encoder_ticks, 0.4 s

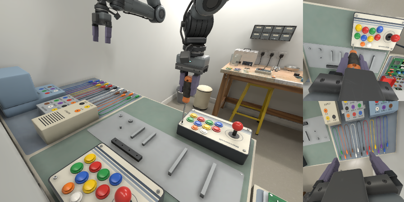R joints -31 -6 8 136 9 -95 -19, 275 -290 325, 17 0 -99, 0 -100 0, 94. L joints 52 48 -98 106 -61 -32 -42, 303 236 203, -4 2 -100, 6 100 1, 32. Torso joints 755. Base. Camera 753 401 400, -71 -52 -48, -60 80 4
1692,1978,2141,3601,2148,965,1831,94,2636,2597,932,3252,1354,1679,1569,32,755,0,0,2048

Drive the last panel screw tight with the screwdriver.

1692,1978,2140,3601,2148,965,1832,94,2633,2598,940,3254,1347,1676,1606,23,755,0,0,2048
